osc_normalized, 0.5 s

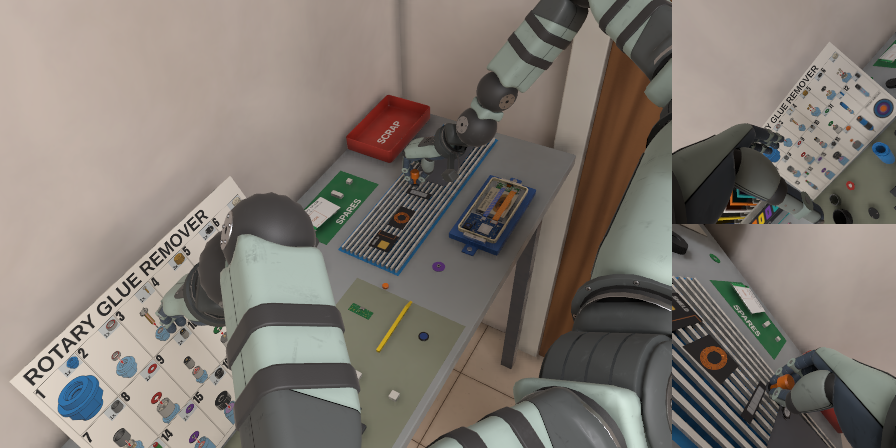R 532 -304 48, 11 -3 -99, 99 -2 11, 0, tips 12 35 104, 21 49 106, 5 42 104, -8 36 47. L 467 292 325, 0 0 -100, -100 0 0, 81, tips 13 10 103, 18 -89 104, 3 -89 105, -11 -90 102. Base. Camera 90 513 879, 45 -54 -71, -83 -54 -11

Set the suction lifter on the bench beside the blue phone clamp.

[-0.222, 0.159, 0.103, 0.001, 0.003, 0.198, 1.00, 0.000, 0.000, 0.000, 0.000, 0.000, 0.000, 0.000, 0.000, 0.000, 0.000, 0.000, 0.000, -0.001, -0.001, 0.000, 0.000, 0.000, 0.000, -1.00, 0.000, 0.000, 0.000, 0.000, 0.000, 0.000, 0.000, 0.000, 0.000, 0.000, 0.000, 0.000, 0.000, 0.000, 0.000]
